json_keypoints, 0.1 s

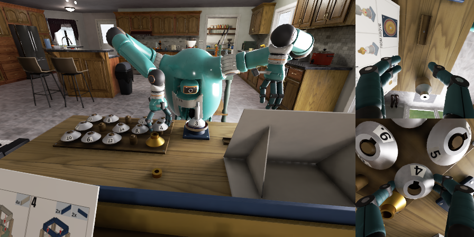R 447 -52 43, -1 1 -100, -84 55 2, 77, tips 0 -49 146, 12 45 147, -12 45 147. L 415 398 204, 0 -1 -100, -95 -30 0, 57, tips 0 37 146, 12 -37 147, -12 -37 147. Base. Camera 1119 260 423, -86 -28 -42, -31 95 0
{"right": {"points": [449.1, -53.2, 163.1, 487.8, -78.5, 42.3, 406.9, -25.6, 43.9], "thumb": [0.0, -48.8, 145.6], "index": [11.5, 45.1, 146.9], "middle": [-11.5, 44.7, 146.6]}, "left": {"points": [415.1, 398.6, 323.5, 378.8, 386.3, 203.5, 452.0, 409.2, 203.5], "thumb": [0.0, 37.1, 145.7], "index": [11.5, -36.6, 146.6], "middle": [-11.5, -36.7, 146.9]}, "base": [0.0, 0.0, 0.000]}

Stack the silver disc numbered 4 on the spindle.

{"right": {"points": [444.6, -45.0, 199.9, 475.5, -68.8, 79.2, 410.7, -18.5, 80.6], "thumb": [0.0, -40.0, 145.5], "index": [11.5, 36.5, 146.7], "middle": [-11.5, 37.2, 146.5]}, "left": {"points": [414.8, 398.8, 323.7, 378.6, 386.6, 203.7, 451.6, 409.4, 203.7], "thumb": [0.0, 37.3, 145.7], "index": [11.5, -36.0, 146.5], "middle": [-11.5, -36.8, 146.9]}}
